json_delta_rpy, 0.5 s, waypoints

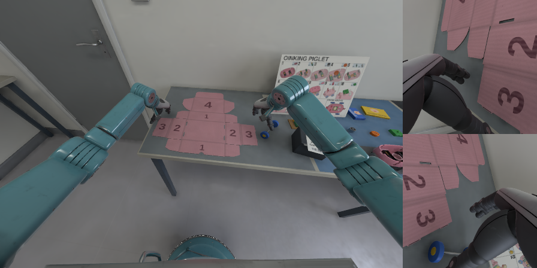R 602 -281 869, -1 -35 -94, 95 28 -12, 96, tips 15 -12 123, 21 106 124, 4 106 125. L 709 207 801, 11 37 -92, -82 56 13, 96, tips 15 12 123, 21 -106 124, 4 -106 125. Base. Camera 177 -1 1283, 64 -1 -76, -2 -100 0

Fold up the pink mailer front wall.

{"right": {"position": {"x": 42.5, "y": 31.3, "z": -74.0}, "rotation": {"roll": -2.6, "pitch": 0.1, "yaw": 2.7}, "thumb": {"thumb_x": 0.0, "thumb_y": 0.1, "thumb_z": 0.0}, "index": {"index_x": 0.0, "index_y": -0.1, "index_z": 0.0}}, "left": {"position": {"x": 2.0, "y": 0.0, "z": -4.0}, "rotation": {"roll": 0.2, "pitch": -0.5, "yaw": -0.3}}, "base": {"forward": -0.1, "left": -0.5, "turn_left": 0.0}}
